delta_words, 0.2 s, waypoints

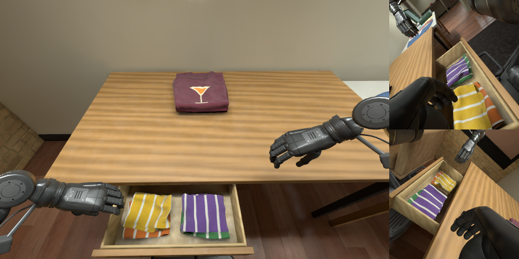R 285 432 237, 0 100 0, -100 0 0, 54, tips 15 12 125, 21 81 125, 4 81 126, -12 81 122, -28 83 109. L -265 523 125, 9 100 2, -99 9 -8, 54, tips 15 -12 124, 21 -81 126, 4 -81 125, -13 -81 122, -28 -83 109. Base. Head 0 46. Camera 1375, 0 76 65, 100 0 0

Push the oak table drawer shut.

R right 0 open 1t500500499i500500500m499501499r500500500l500500500 L left 35 near 9 ccw 2 tipright 4 open 1t500501500i500500499r500500500l500500500 B500500500
